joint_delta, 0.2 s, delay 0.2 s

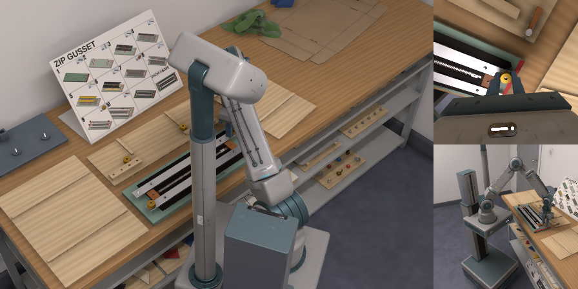R joints -57 37 -30 109 27 41 101, 470 266 46, 1 0 -100, 100 -1 1, 24. Torso joints 473. Base. Camera -816 -141 1379, 65 23 -72, 34 -94 0

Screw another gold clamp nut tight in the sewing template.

R425533395501598539876493 B500500500
